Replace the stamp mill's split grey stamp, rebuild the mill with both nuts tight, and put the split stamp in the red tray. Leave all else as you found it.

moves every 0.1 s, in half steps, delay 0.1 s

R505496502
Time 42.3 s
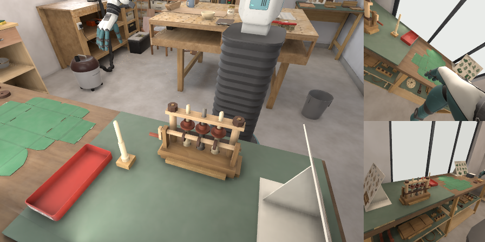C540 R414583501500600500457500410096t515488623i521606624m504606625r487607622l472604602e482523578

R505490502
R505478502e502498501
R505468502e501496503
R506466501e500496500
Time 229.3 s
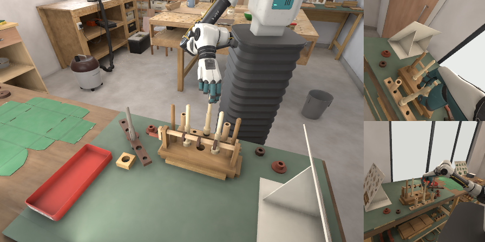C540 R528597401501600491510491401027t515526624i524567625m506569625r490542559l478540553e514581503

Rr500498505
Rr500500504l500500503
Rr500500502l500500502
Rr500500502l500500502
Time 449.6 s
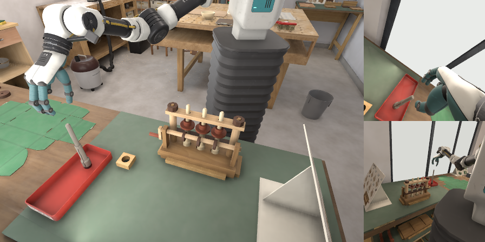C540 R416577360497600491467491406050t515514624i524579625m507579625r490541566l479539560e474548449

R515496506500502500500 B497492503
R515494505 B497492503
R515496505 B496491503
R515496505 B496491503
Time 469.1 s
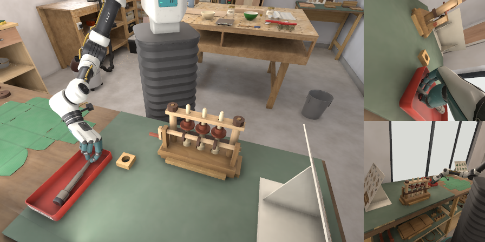C540 R417641366491589455594493467011t514533625i524560625m506559624r490543556l478542551e401583472

Rm500506501r500500504l500499503
Rt500496500i500504500r500499505
Rr500497505l501498506
Rt501500500r500497504l501500503
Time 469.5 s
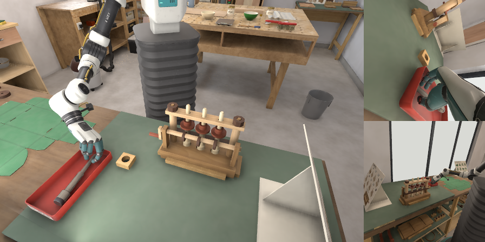C540 R417641366491589455594493467024t514527625i524566625m506566625r490542560l478540554e401583472

Rr500498503l500501503
Rr500500502l500500502
Rr500500502l500500502
Rr500500502
Rl501500501
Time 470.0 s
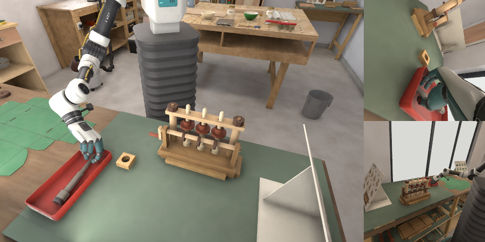C540 R417641366491589455594493467024t515527625i524566625m506566625r490540566l479540559e401583472

hold
R502494501
R504480502l500499500
R503462503
R502442505
R501430507t500495500i499505500m500506500
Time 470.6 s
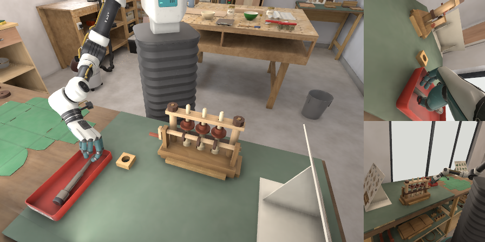C540 R417637366491589455594493467024t515527625i524566625m506566625r490540566l479539559e398582473

R506420516t500487500i499513500m500513500
R511416529
R519416547i500508500m500508500
R522414560
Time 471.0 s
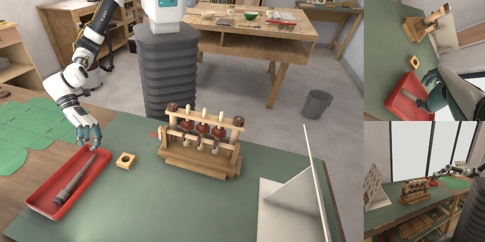C540 R418621370491589455594493467047t515516625i523578625m506578625r490540566l479539559e388577478

R524416565
R524418565
R523426558
R521436551
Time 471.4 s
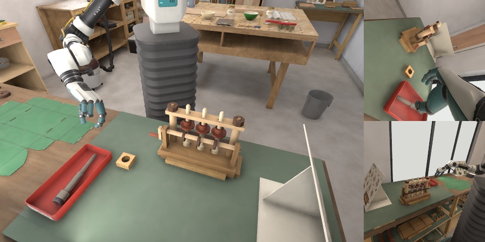C540 R422605383490588454594493467050t515514625i524579625m506579625r490540566l479539559e372562485

R516452538
R513466525
R510480513
hold
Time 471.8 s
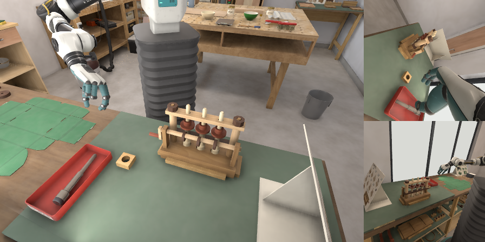C540 R425596390491589455594493467050t515514625i524579625m506579625r490540566l479539559e362541483

R504498500
hold
hold
hold
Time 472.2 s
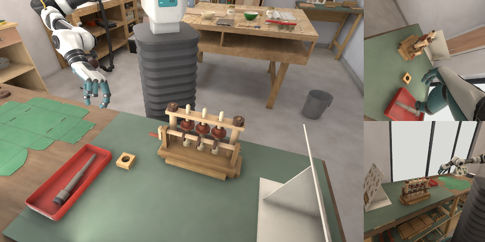C540 R425596390491589455594493467050t515514625i524579625m506579625r490540566l479539559e362540483

hold
hold
R503500497
hold
hold
